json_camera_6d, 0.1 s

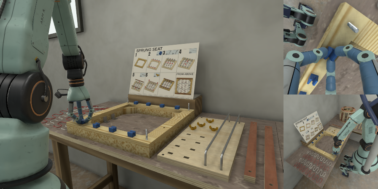R -258 110 764, 7 98 20, 57 -20 80, 17, tips 0 -14 144, 15 8 145, -15 9 145. Base. Camera 283, -4 -98 -18
{"arm": {"position": [-0.258, 0.110, 0.764], "rotation": [-0.819, -0.063, 0.571, 0.571, -0.204, 0.796], "gripper": 0.017, "thumb": [0.000, -0.014, 0.144], "index": [0.015, 0.008, 0.145], "middle": [-0.015, 0.009, 0.145]}, "base": [0.000, 0.000, 0.000]}

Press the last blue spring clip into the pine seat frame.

{"arm": {"position": [-0.258, 0.117, 0.764], "rotation": [-0.819, -0.064, 0.570, 0.570, -0.205, 0.796], "gripper": 0.013, "thumb": [0.000, 0.006, 0.132], "index": [-0.018, -0.007, 0.121], "middle": [0.017, -0.007, 0.120]}, "base": [0.000, 0.000, 0.000]}
